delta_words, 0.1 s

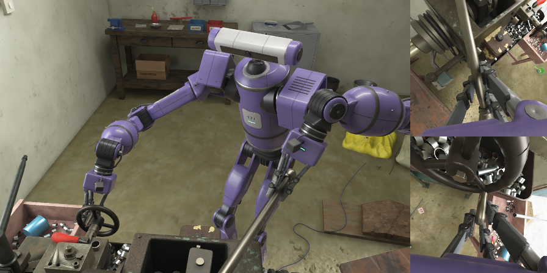R -378 824 765, -25 86 -44, -97 -24 8, 17. L 206 552 616, -37 91 -21, -81 -21 55, 18. Camera 894, 1 53 85, 100 -2 0

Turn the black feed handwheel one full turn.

R right 20 down 18 near 2 tipaway 0 close 1 L down 1 near 3 tipaway 0 close 17
